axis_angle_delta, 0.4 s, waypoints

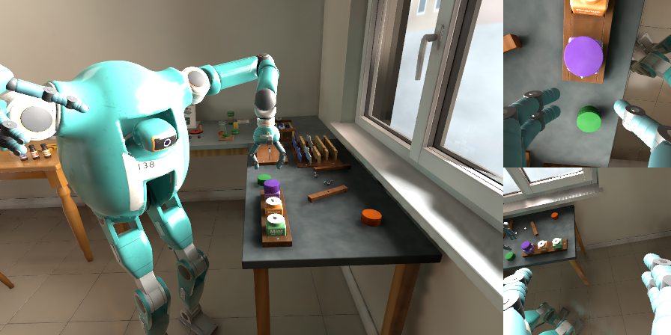R 319 -265 427, 57 52 -64, 59 -80 -13, 126, tips 0 -75 146, 12 74 147, -12 74 147. L 306 328 126, 1 0 -100, -74 -67 -1, 63, tips 0 41 145, 12 -39 146, -12 -39 147. Base. Camera 851 -380 523, -60 68 -41, 76 64 -5

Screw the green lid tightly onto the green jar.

right position: 0.0 0.0 0.0
left position: -3.2 2.8 0.3; rotation: -0.01 0.00 1.00 50.4; gripper: 6.3; thumb: 0.0 0.0 0.0; index: 0.0 0.0 0.0; middle: 0.0 0.0 0.0
base: 0.0 0.0 0.0
